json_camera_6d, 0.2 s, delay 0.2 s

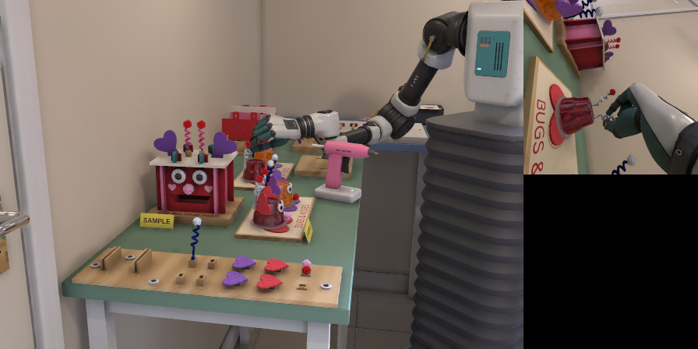R -25 -74 1545, -84 46 27, -45 -32 -84, 1, tips 15 35 124, 16 58 125, 7 44 72, -10 40 64, -21 40 57. Base. Camera 434, 0 -96 -27
{"arm": {"position": [-0.025, -0.074, 1.545], "rotation": [0.300, 0.827, -0.475, -0.446, -0.318, -0.836], "gripper": 0.001, "thumb": [0.015, 0.035, 0.124], "index": [0.016, 0.058, 0.125], "middle": [0.007, 0.044, 0.072], "ring": [-0.010, 0.040, 0.064], "little": [-0.021, 0.040, 0.057]}, "base": [0.000, 0.000, 0.000]}

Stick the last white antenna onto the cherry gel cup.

{"arm": {"position": [-0.024, -0.073, 1.543], "rotation": [0.300, 0.827, -0.475, -0.446, -0.319, -0.836], "gripper": 0.000, "thumb": [0.015, 0.037, 0.124], "index": [0.016, 0.056, 0.125], "middle": [0.007, 0.044, 0.071], "ring": [-0.010, 0.040, 0.064], "little": [-0.021, 0.040, 0.057]}, "base": [0.000, 0.000, 0.000]}
